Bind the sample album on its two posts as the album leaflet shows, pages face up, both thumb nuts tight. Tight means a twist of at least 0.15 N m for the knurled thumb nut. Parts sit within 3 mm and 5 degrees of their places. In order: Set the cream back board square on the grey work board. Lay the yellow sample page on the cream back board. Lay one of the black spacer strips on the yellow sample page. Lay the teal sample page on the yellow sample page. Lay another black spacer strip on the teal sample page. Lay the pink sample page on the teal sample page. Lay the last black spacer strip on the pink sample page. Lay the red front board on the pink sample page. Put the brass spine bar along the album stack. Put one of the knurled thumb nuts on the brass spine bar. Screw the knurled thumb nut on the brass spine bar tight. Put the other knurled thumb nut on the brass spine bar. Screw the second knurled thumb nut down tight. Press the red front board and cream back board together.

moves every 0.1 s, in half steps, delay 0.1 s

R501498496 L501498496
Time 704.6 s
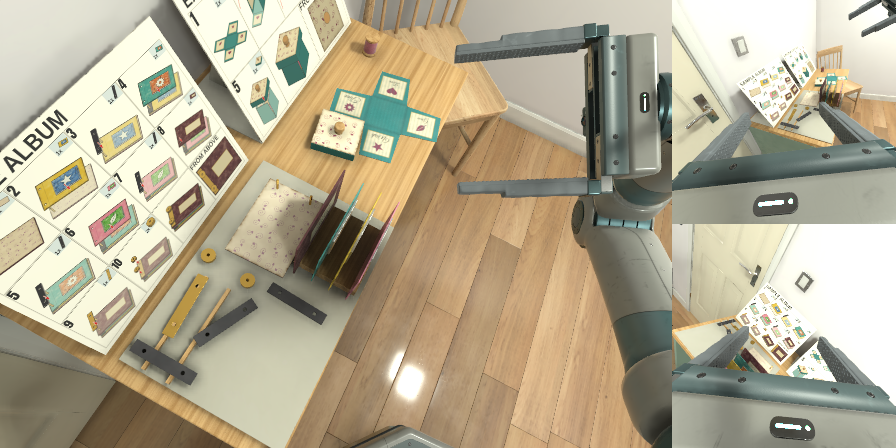C564 R543583322406532506492459591128e634640326 L463599204493531595600503507128e469653101

B500497499
B501489498
L502498501 B501479496
B502468494
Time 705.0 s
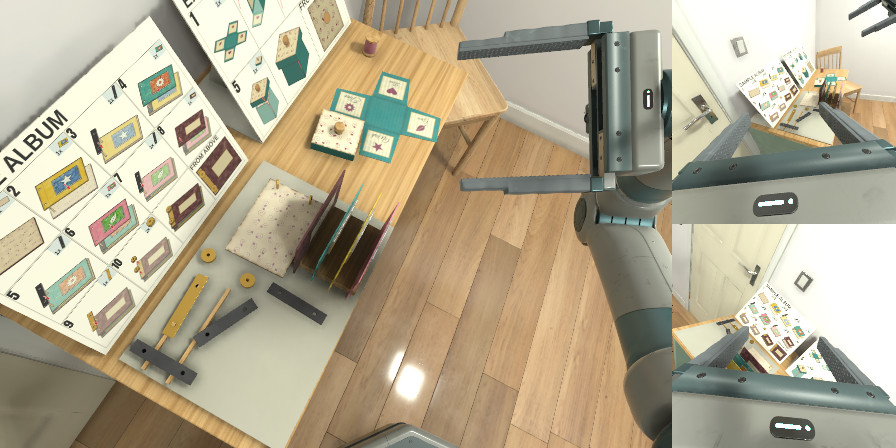C564 R544582323406532507493459591128e635640328 L464599206493531595600502506128e469653103

B503459492
B503450490
R503500503 B503444488
B503439488
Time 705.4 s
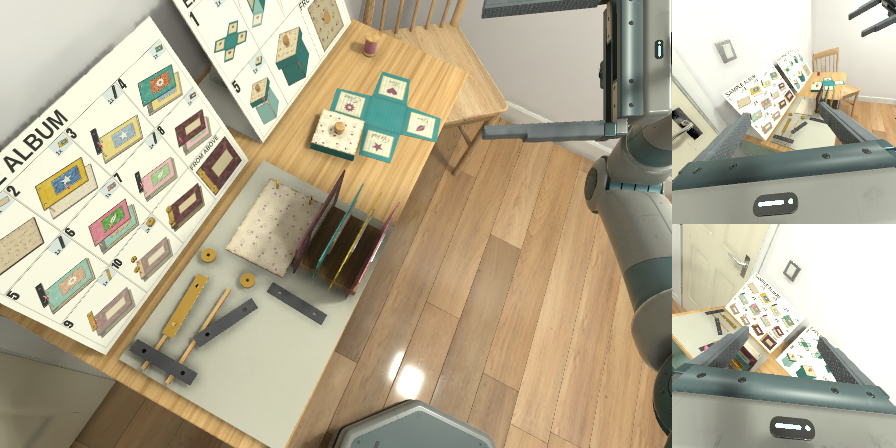C564 R554583343406533510495459591128e644640343 L472599229496531595600502504128e473653122

B503435487
B503433486
B504433486
B504435487
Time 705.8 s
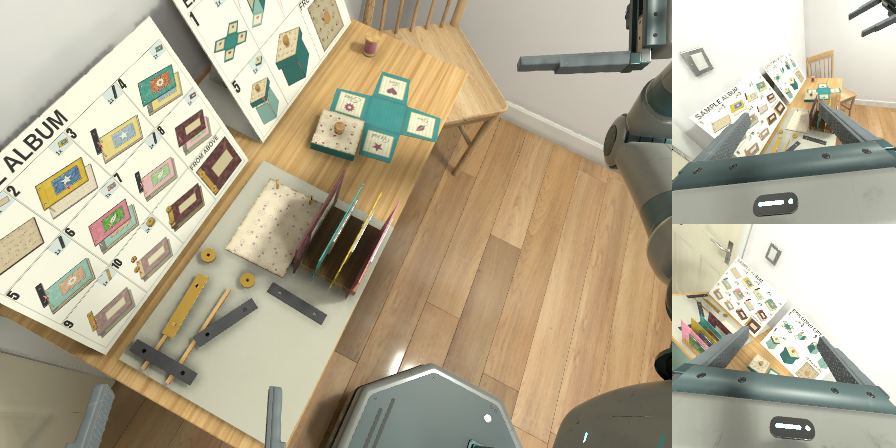C564 R572583372406532513499459591128e660640367 L484599261500531595600503500128e481653153

B503438488
B503443489
B503450490
B503458491
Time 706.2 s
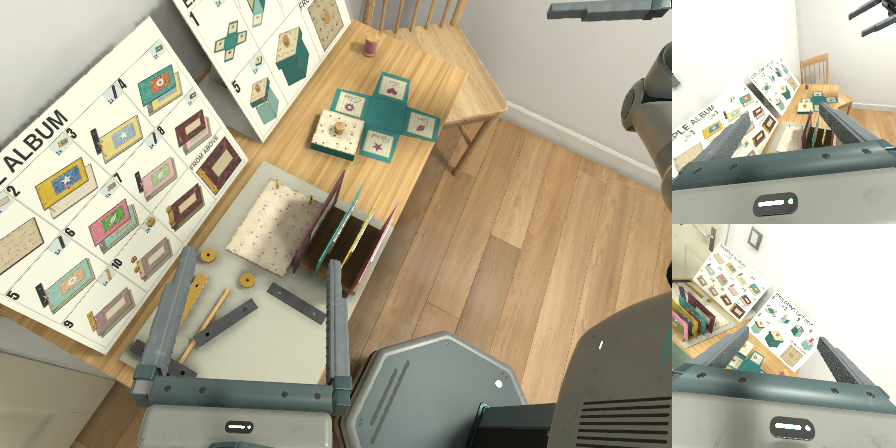C564 R588583398407532516502459591128e677640390 L497599289503531595600503496128e490653183

B502467493
B501477495
B501488497
hold
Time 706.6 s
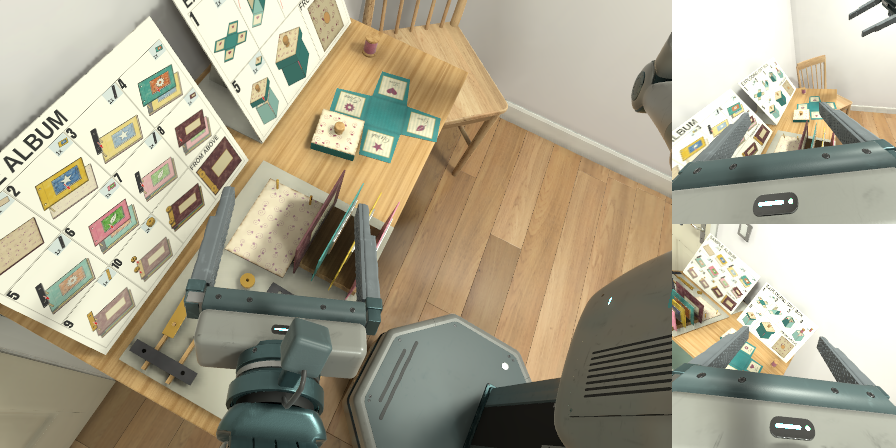C564 R596583410407532518504459591128e687640402 L503599304505531595600503494128e495653199

hold
hold
hold
hold
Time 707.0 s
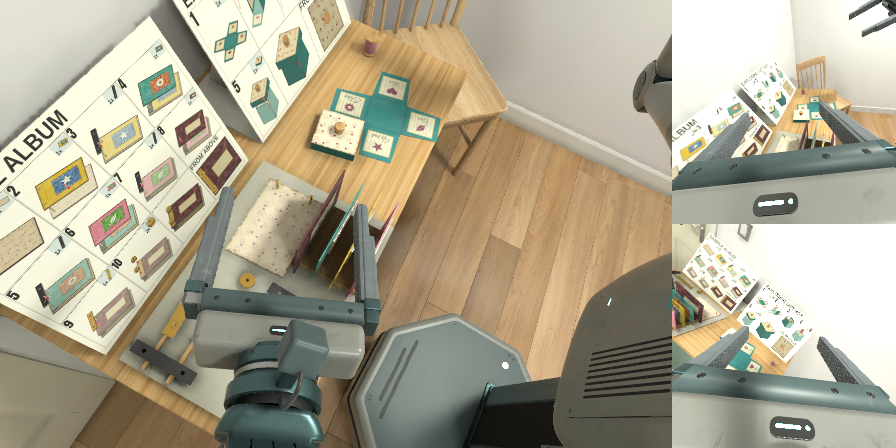C564 R596583409407532518504459591128e687640403 L502599303505531595600502494128e495653200

hold
hold
hold
R480508488496494499460 L500504494495496496500
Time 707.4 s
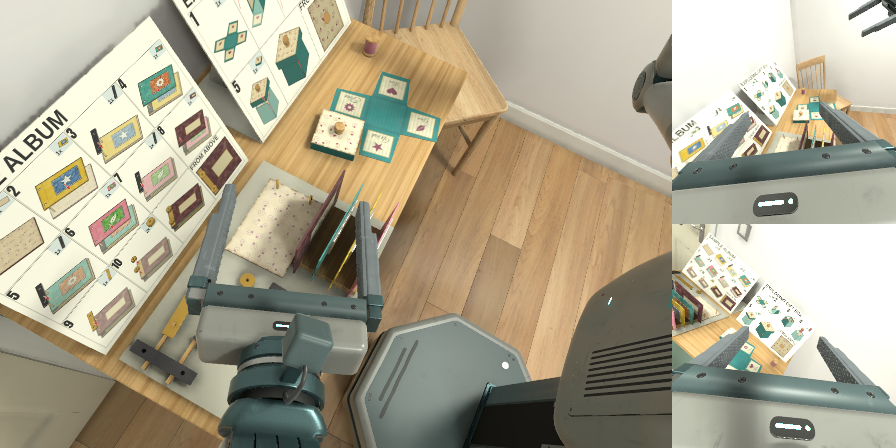C564 R596583410407532518504459591128e687640403 L503599304505531595600503494128e495653201

R457520482490488497460 L498510493490492493500
R428534467487478494460 L496520491481486486500
R407542453483472493460 L494530486476482483500
R395544439483468493460 L492534483472480482500
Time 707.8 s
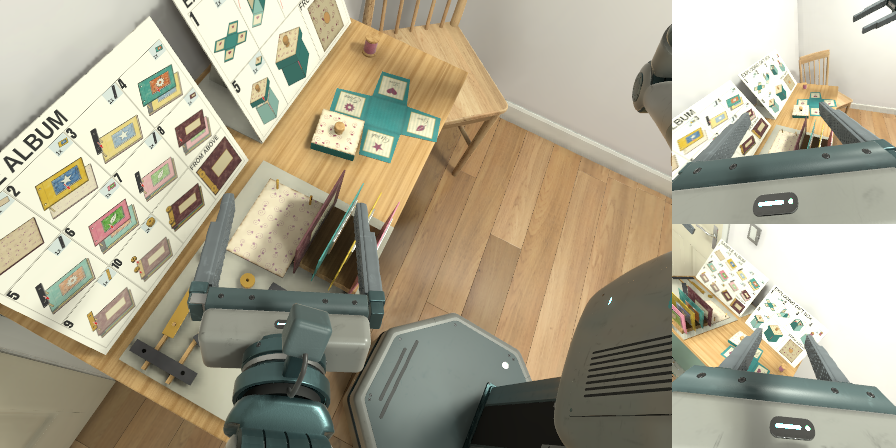C564 R587587406407535508494465593065e686640403 L502601303501538592600497500128e493650200

R393544430484466491470 L493536481472478482500
R395538423486466490500 L493536481472476482500
R402534418489466488500 L493536481474476482500
R423526428493472490500 L494530484477480485500
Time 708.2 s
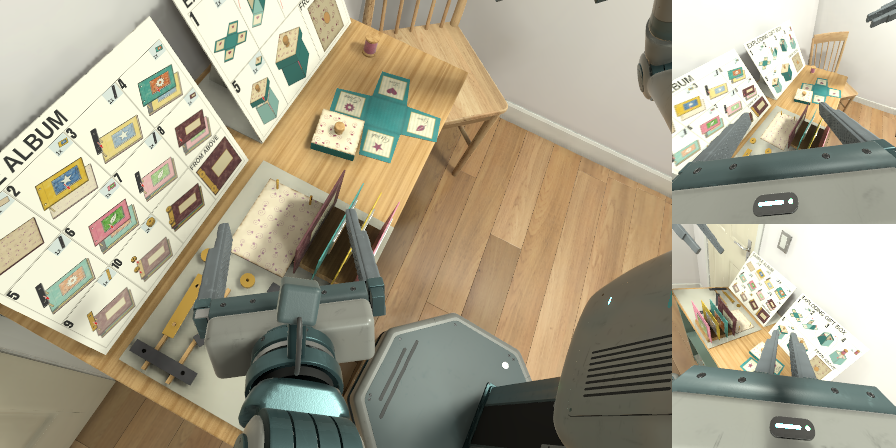C564 R568595394410541485473475593020e684633408 L501608300494554584598486515128e490644200

R442520440494478492500e498418529 L497522487482484489500e485470496
R456514448495482495500e509406521 L499516487486486492500e485468487
R462510452497484495500e514390518 L499514487488486492500e486468484
R466508457499486496500e506398516 L497514489489488495500e489474487
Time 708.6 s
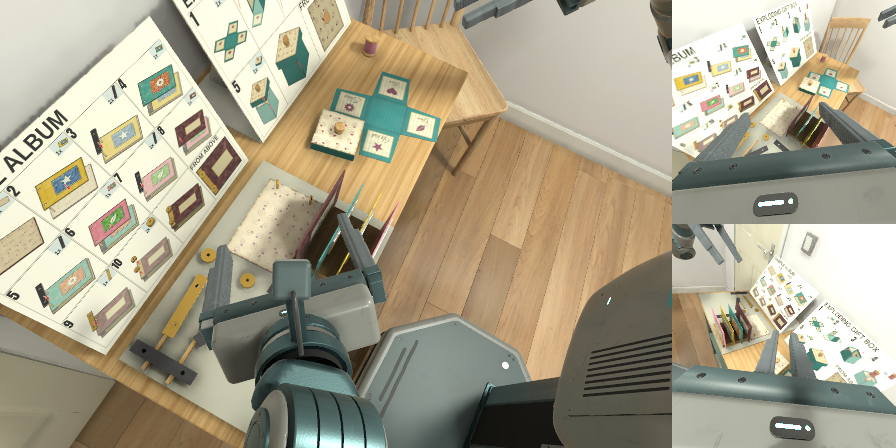C564 R557599384416546471459480589020e684617413 L500613298490563577594482527128e487638200

R474508466499490496500e494424513 L498512491493492496500e494480492
R480506474499492498500e482468512 L498510493493494496500e495486495
R484504477499492498500e463512512 L500506494495494496500e495486495
R484504475501492498500 L500506494495494496500
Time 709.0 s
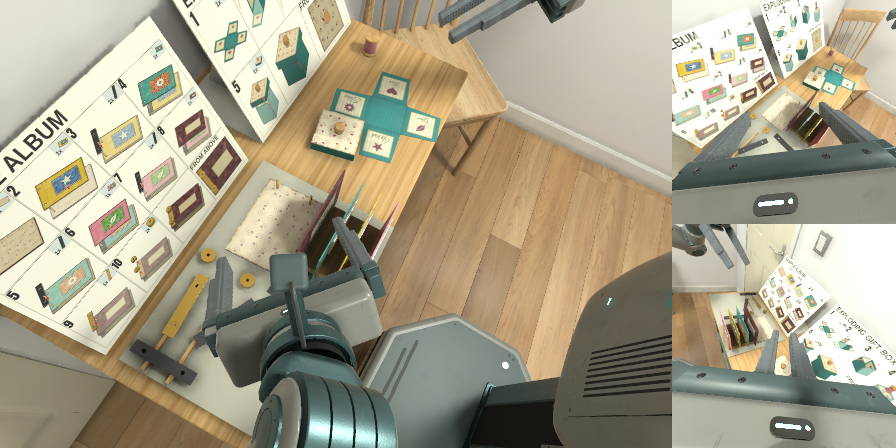C564 R552601378419548466453482586020e684602416 L499615297488568573592480534128e485634198

R484506475501492496500 L500508494495494496500e496486493
R483506472501492496500 L500506494495494496500e495486496
R482504474499492496500 L500506494495492496500
R481506470499492496500 L500508494495492496500e496484499
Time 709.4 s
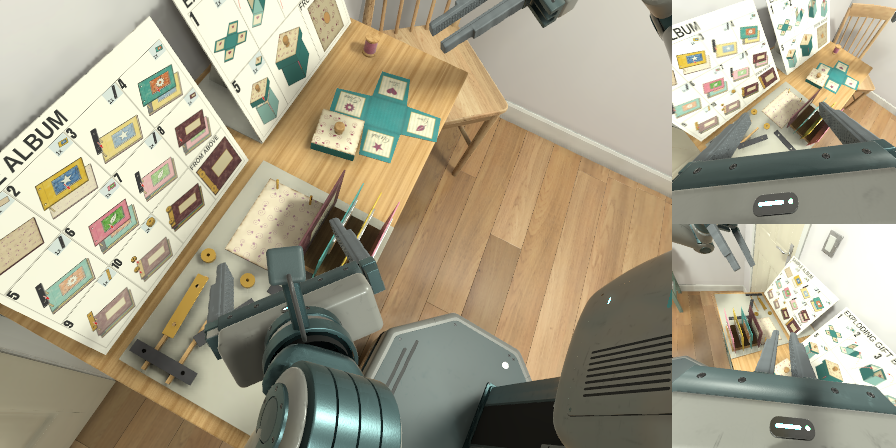C564 R549603374422550461448483584020e675609418 L499616296486570570590479538128e484631197

R470514446503484490500 L497516489489486495500e491470493
R453526416504476485500 L494526484482478491500e486452492
R443536392508470479500 L493532479478472490500e483442495
R443542386511468476500 L491536479477468487500e483442501
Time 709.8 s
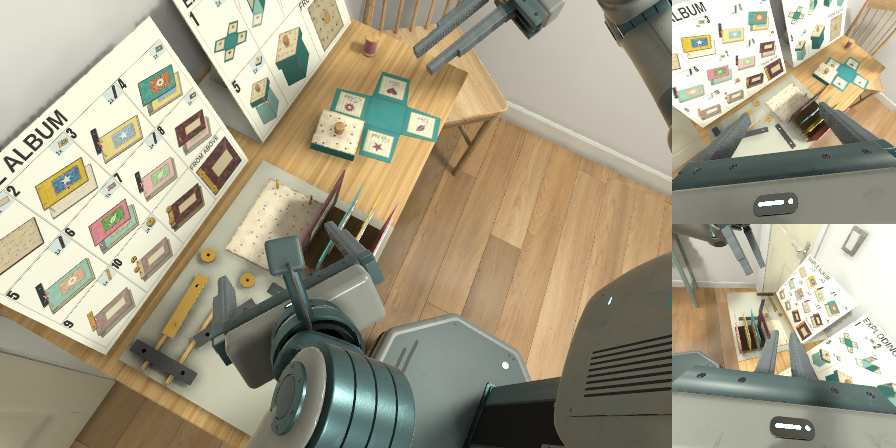C564 R543606363431555454438486577020e658616421 L499620295482576562585479549128e483626196

R455548388516468473500 L494534477476468489500e484442506
R466554393518470472500 L494532477477468492500e487444511
R478560402522472473500 L496532478477466492500e487446515
R485564415525476472500 L496532478479466494500e488450513
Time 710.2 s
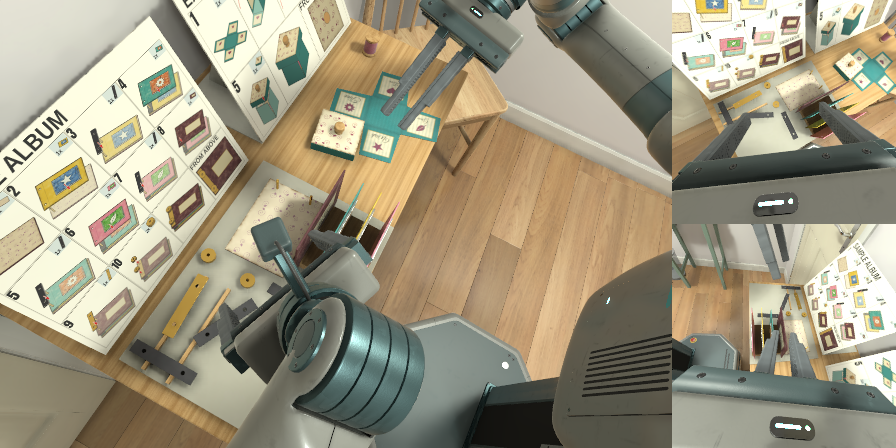C564 R534616344451570448422492562020e625619420 L497627291477586546571483568128e480615197

R493566429528478473500 L496532478479466494500e490450520
R499570446531482471500 L495532480478466496500e490452522
R504572464533484472500 L495530480478464496500e490452526
R510570480533488472500 L495528480480466498500e494452529
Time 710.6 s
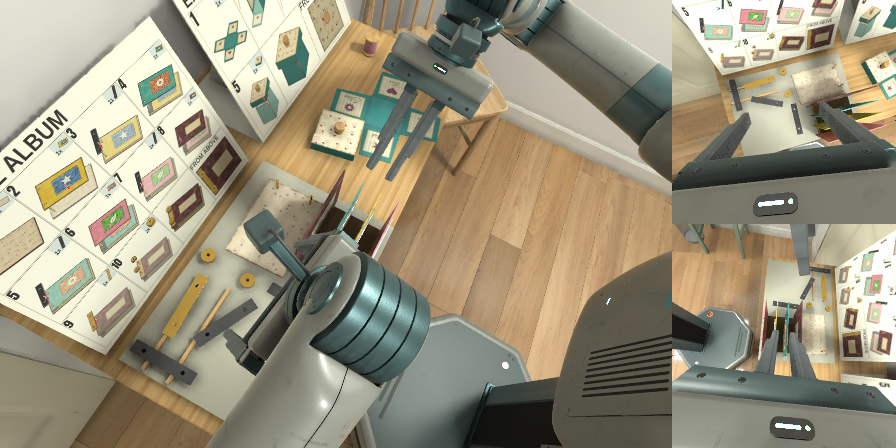C564 R533628331471585457414496550020e603617413 L496633288472592529554491584128e478606200

R512560493529492477500 L499522483484470500500e495460526
R513544499523494484500e465482486 L499514487487478501500e496470522
R510524503515498490500e484482498 L500506492492486500500
R505510504
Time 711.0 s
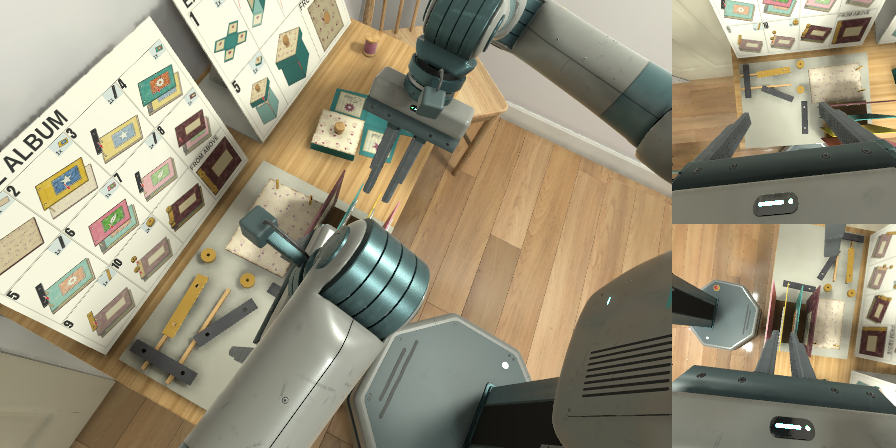C564 R534639330485594471411500545020e592614409 L495637285468594514539499592128e476598205

hold
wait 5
R502498499
R505498497 L504498499
hold
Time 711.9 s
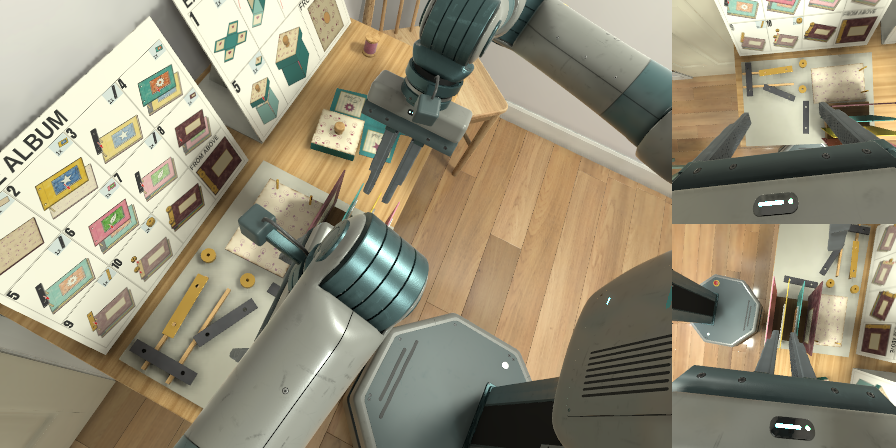C564 R535640330486595473411500545020e591612408 L495637285468594513537500593128e476597206

L504498499
hold
hold
Re500500500 L503486505498506499460e500476500
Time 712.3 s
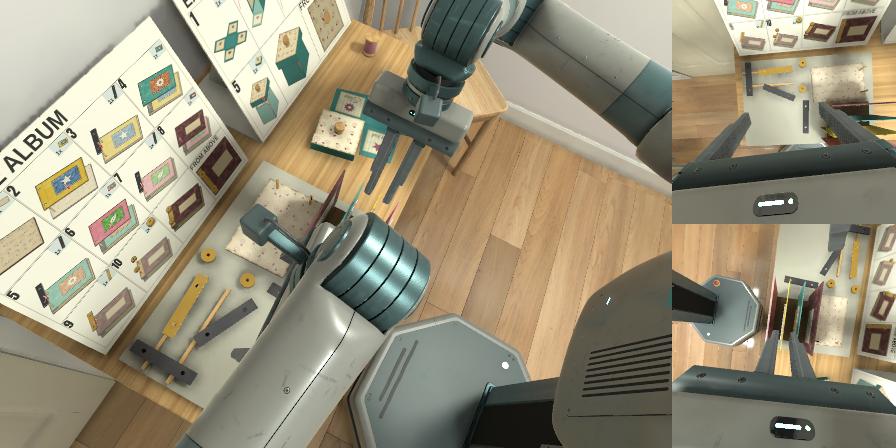C564 R535640330486595473411500545020e591612409 L495637285468594513537500593128e476597206

Re500498500 L504472514496516499500e499450502
L508448525492526498500e500414506
L509430536491534495500e505396512
L509414542491540495500e513378514
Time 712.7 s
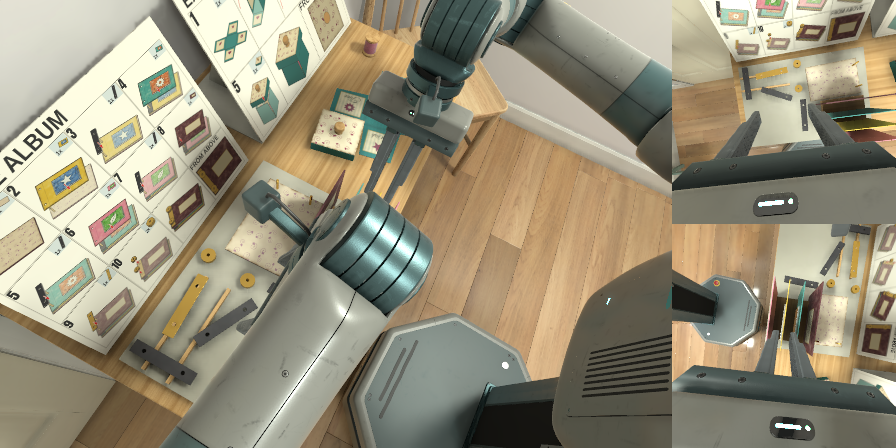C564 R535640330486595473411500545020e591612409 L496632288471595513547503588088e476589206

L510408546491542495500e516386517
L509408548491542495500e516412532
L511414551491542495500
L510436559493542496500
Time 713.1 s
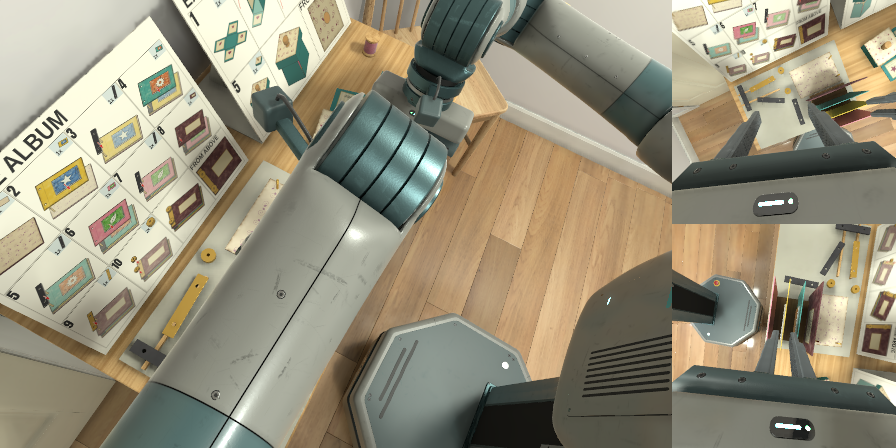C564 R535640330486595473411500545020e591612409 L497616296477596513568506573088e479569210

L510464569493542496500
L511496580493542496500
L512520589495542496500
L513534595495542496500
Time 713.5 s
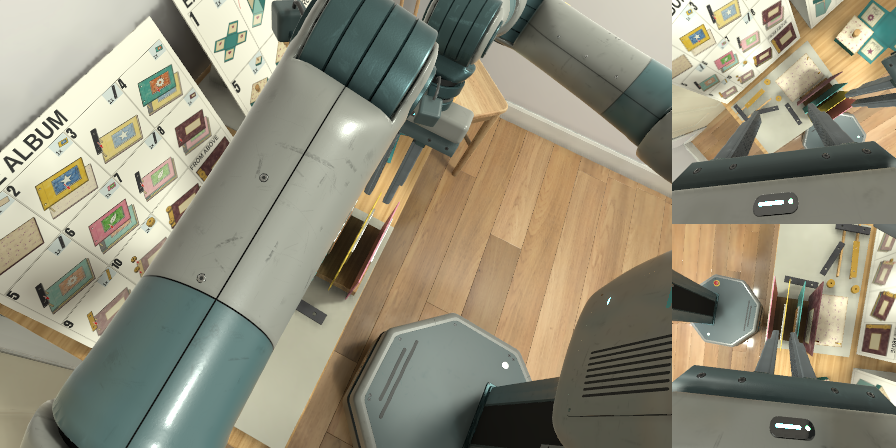C564 R535640330486595473411500545020e591612409 L498610309484598513585507552088e480565222

L513542593497544495500
L513550587497544495500
L512560576499542498500
L511574563499542498500
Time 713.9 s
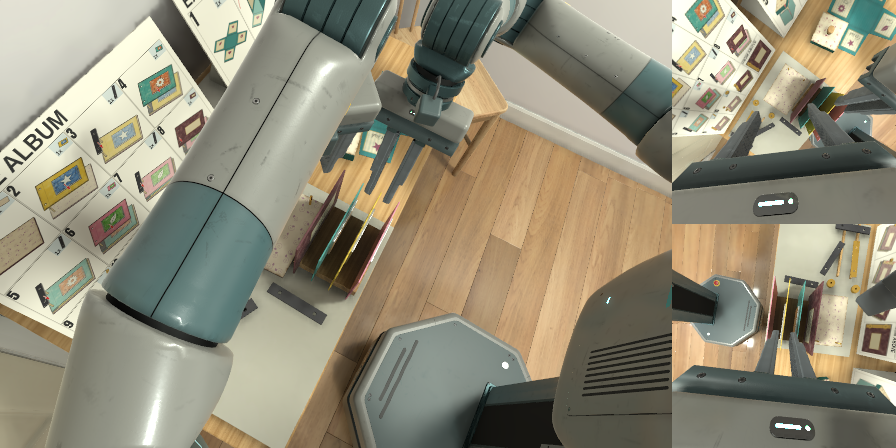C564 R535640330486595473411500545020e591612409 L500618326491599514596505527088e481571236

L508584552501542498500
L508592544501542496500
L508596540501542496500
L508596538501544496500
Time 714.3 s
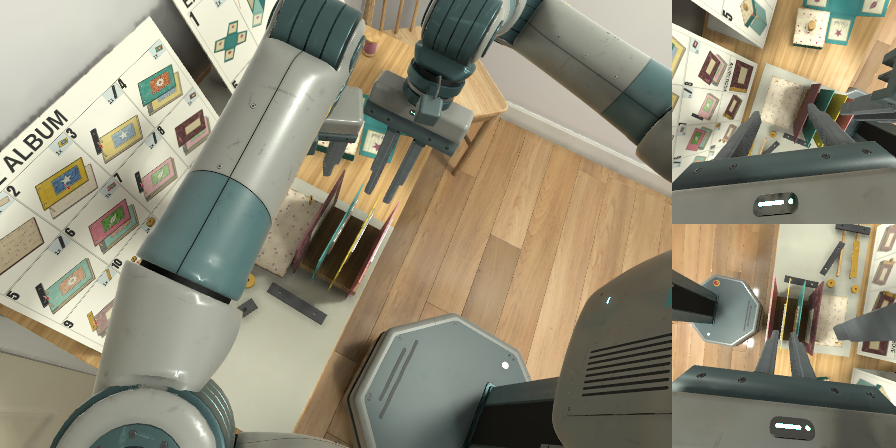C564 R535640330486595473411500545020e591612409 L502634336497599515600503501088e481581245

R501498498 L508596538503544497500
L508596538503544497500
L508594538503540497500
L507588533503534497500
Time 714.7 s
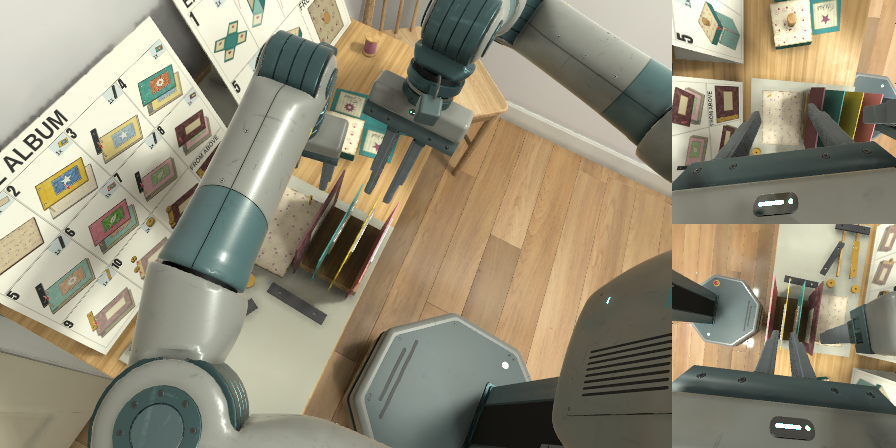C564 R535640330486595473411500545020e591612409 L503652343504599515596501473088e482593250

L505580526502526499500
L503560518502516499500
L504538509
L501518502
